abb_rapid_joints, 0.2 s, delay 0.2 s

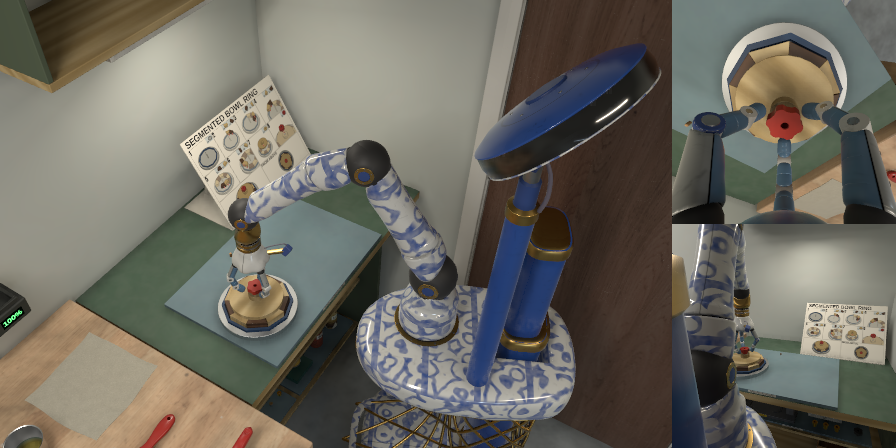R joints 12 23 10 106 -5 51 -76, 498 -30 106, 0 0 -100, 23 97 0, 48, tips 0 -32 146, 27 16 146, -28 16 146. Torso joints 537. Base. Camera 161 1000 1380, 9 -70 -70, -99 -12 -1
MoveAbsJ [12.2,23.4,10.3,105.9,-5.3,51.4,-75.9], vmax, fine, tool0;
g_MoveTo 47.8;
Set_thumb [0.0,-31.8,146.4];
Set_index [27.4,15.8,146.5];
Set_middle [-27.8,16.5,146.4];
Set_torso [536.8];
Set_base [0.0,0.0,0.0];

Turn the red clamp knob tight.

MoveAbsJ [21.8,24.3,22.2,106.1,-11.4,51.7,-126.3], vmax, fine, tool0;
g_MoveTo 47.5;
Set_thumb [0.0,-31.9,146.3];
Set_index [27.2,15.9,146.3];
Set_middle [-28.5,16.8,146.2];
Set_base [0.1,-0.1,0.0];
